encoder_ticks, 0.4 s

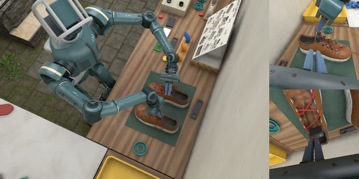R joints 105 18 -117 80 -98 63 -104, 609 -102 158, 43 -8 -90, 19 98 0, 5. L joints 78 34 -86 76 -53 40 -75, 597 35 176, 24 -82 -52, -96 -11 -27, 8. Torso joints 396. Base. Camera 676 -530 1392, -20 38 -90, 90 43 -2
3239,2258,720,2956,937,2766,867,5,2940,2440,1066,2911,1442,2504,1200,8,396,0,0,2048

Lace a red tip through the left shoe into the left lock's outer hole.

3228,2256,716,2949,936,2759,864,0,2939,2437,1067,2904,1444,2507,1197,9,395,0,0,2048
